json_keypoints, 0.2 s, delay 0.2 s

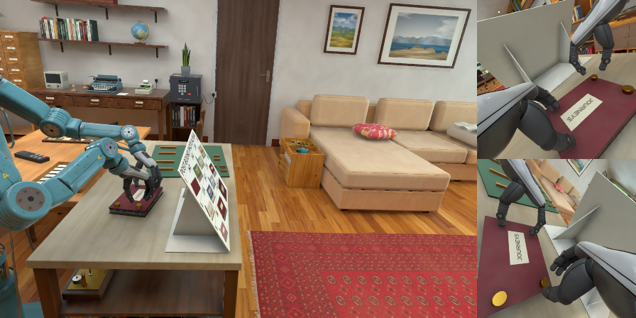R 494 -148 869, 0 -1 -100, 100 6 0, 32, tips 15 23 124, 24 70 126, 6 71 125. L 552 -6 842, -21 -27 -94, -66 75 -6, 59, tips 17 -9 124, 21 -83 125, 5 -84 125. Base. Camera 293 -1109 1388, 49 79 -36, 86 -51 6
{"right": {"points": [494.4, -147.5, 988.7, 467.9, -149.8, 868.8, 519.9, -146.6, 868.6], "thumb": [15.3, 23.3, 124.2], "index": [23.7, 70.1, 125.6], "middle": [6.2, 70.8, 125.3]}, "left": {"points": [577.2, 25.7, 954.7, 525.2, 23.3, 839.6, 577.9, -35.9, 844.4], "thumb": [17.2, -9.0, 124.0], "index": [21.2, -83.4, 125.5], "middle": [5.2, -83.5, 125.2]}, "base": [0.0, 0.0, 0.000]}

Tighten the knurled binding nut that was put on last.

{"right": {"points": [497.3, -148.6, 987.7, 478.2, -167.3, 867.9, 515.7, -131.0, 867.6], "thumb": [15.3, 23.4, 124.2], "index": [23.7, 70.3, 125.6], "middle": [6.3, 70.8, 125.3]}, "left": {"points": [576.0, 26.5, 947.7, 524.1, 23.9, 832.7, 576.3, -34.6, 837.3], "thumb": [15.3, -10.0, 124.1], "index": [21.1, -83.6, 125.5], "middle": [4.5, -83.3, 124.9]}, "base": [0.2, 0.1, 0.000]}
